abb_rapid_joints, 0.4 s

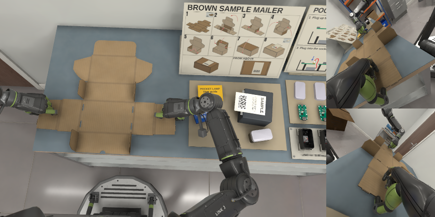R joints 34 49 -40 82 104 -74 -80, 449 -239 5, 1 20 -98, 3 98 20, 31, tips 16 14 108, 16 77 108, 6 43 74, -10 40 66, -21 39 60. L joints 48 53 -61 81 108 -68 -79, 456 254 0, 0 -5 -100, 1 100 -5, 31, tips 16 -14 107, 16 -78 107, 6 -43 74, -10 -40 66, -22 -39 60. Torso joints 416. Base. Camera 164 -228 1014, 31 1 -95, 2 -100 0
T_ROB_R: MoveAbsJ [33.9,49.3,-39.5,81.5,104.5,-73.7,-79.5], vmax, fine, tool0;
T_ROB_R: g_MoveTo 30.9;
T_ROB_R: Set_thumb [16.2,14.5,107.8];
T_ROB_R: Set_index [16.1,77.4,107.6];
T_ROB_R: Set_middle [6.1,43.2,73.9];
T_ROB_R: Set_ring [-9.8,40.0,65.9];
T_ROB_R: Set_little [-21.3,39.4,59.8];
T_ROB_L: MoveAbsJ [48.5,53.4,-61.1,80.6,107.5,-68.4,-79.1], vmax, fine, tool0;
T_ROB_L: g_MoveTo 31.2;
T_ROB_L: Set_thumb [16.2,-14.5,107.4];
T_ROB_L: Set_index [15.9,-77.9,107.1];
T_ROB_L: Set_middle [6.1,-43.4,74.0];
T_ROB_L: Set_ring [-9.7,-39.9,66.3];
T_ROB_L: Set_little [-21.6,-39.2,59.5];
Set_torso [416.0];
Set_base [0.0,0.0,0.0];

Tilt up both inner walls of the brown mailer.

T_ROB_R: MoveAbsJ [31.9,48.7,-35.2,78.7,112.9,-76.1,-84.6], vmax, fine, tool0;
T_ROB_R: g_MoveTo 26.0;
T_ROB_R: Set_thumb [15.7,19.8,105.7];
T_ROB_R: Set_middle [6.1,43.3,74.0];
T_ROB_R: Set_ring [-9.9,40.0,65.9];
T_ROB_R: Set_little [-21.0,39.4,59.9];
T_ROB_L: MoveAbsJ [48.4,53.1,-61.2,80.5,107.6,-68.2,-79.2], vmax, fine, tool0;
T_ROB_L: g_MoveTo 27.2;
T_ROB_L: Set_thumb [15.2,-17.7,106.3];
T_ROB_L: Set_index [15.8,-77.9,107.1];
T_ROB_L: Set_ring [-9.8,-39.9,66.3];
T_ROB_L: Set_little [-21.5,-39.2,59.6];
Set_base [-0.1,-0.1,0.0];
